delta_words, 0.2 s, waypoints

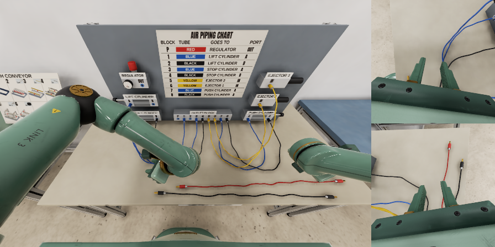R 451 438 200, 63 74 23, 34 1 -94, 34. L -133 473 208, -63 74 25, 36 -1 93, 34. Base. Head 0 47. Camera 1385, 0 73 68, 100 0 0

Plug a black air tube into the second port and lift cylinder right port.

R right 44 down 26 near 23 cw 7 L right 15 down 14 near 25 tipnear 1 ccw 7 B500500500
